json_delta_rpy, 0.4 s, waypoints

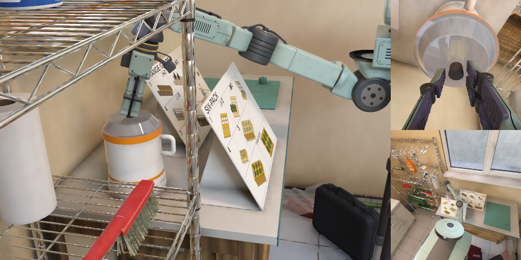R 780 446 237, 27 15 -95, -50 87 0, 33. Base. Camera 234 1288 602, 37 -84 -40, -92 -39 -3

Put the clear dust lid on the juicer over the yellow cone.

{"arm": {"position": {"x": -10.6, "y": -5.2, "z": 36.9}, "rotation": {"roll": 0.1, "pitch": 0.0, "yaw": 0.0}, "grip": 0.59}, "base": {"forward": 0.1, "left": -0.1, "turn_left": 0.0}}
